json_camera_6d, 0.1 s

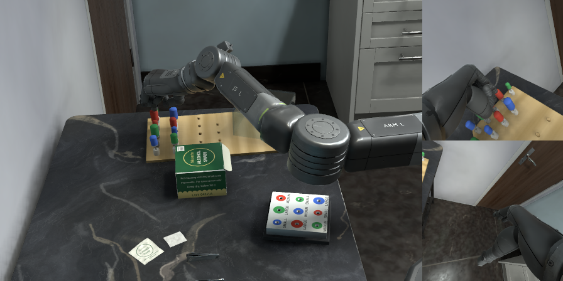R 285 -385 1587, 5 84 54, -88 -22 42, 96, tips 15 -12 123, 21 106 124, 4 106 125, -13 107 122, -28 104 102. L -121 -74 1458, -25 66 71, 89 45 -11, 0, tips 22 -44 80, 16 -53 126, 6 -44 75, -10 -40 66, -22 -39 60. Camera 796, -5 -84 -55
{"right": {"position": [0.285, -0.385, 1.587], "rotation": [-0.469, 0.502, -0.726, -0.881, -0.217, 0.420], "gripper": 0.096, "thumb": [0.015, -0.012, 0.123], "index": [0.021, 0.106, 0.124], "middle": [0.004, 0.106, 0.125], "ring": [-0.013, 0.107, 0.122], "little": [-0.028, 0.104, 0.102]}, "left": {"position": [-0.121, -0.074, 1.458], "rotation": [0.392, -0.597, 0.700, 0.886, 0.450, -0.112], "gripper": 0.000, "thumb": [0.022, -0.044, 0.080], "index": [0.016, -0.053, 0.126], "middle": [0.006, -0.044, 0.075], "ring": [-0.010, -0.040, 0.066], "little": [-0.022, -0.039, 0.060]}}

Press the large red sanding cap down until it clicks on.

{"right": {"position": [0.282, -0.385, 1.588], "rotation": [-0.470, 0.503, -0.725, -0.881, -0.216, 0.421], "gripper": 0.096, "thumb": [0.015, -0.012, 0.123], "index": [0.021, 0.106, 0.124], "middle": [0.004, 0.106, 0.125], "ring": [-0.013, 0.107, 0.122], "little": [-0.028, 0.104, 0.102]}, "left": {"position": [-0.120, -0.058, 1.469], "rotation": [0.387, -0.592, 0.707, 0.896, 0.423, -0.136], "gripper": 0.000, "thumb": [0.022, -0.045, 0.081], "index": [0.017, -0.047, 0.125], "middle": [0.006, -0.044, 0.074], "ring": [-0.010, -0.040, 0.067], "little": [-0.023, -0.039, 0.060]}}
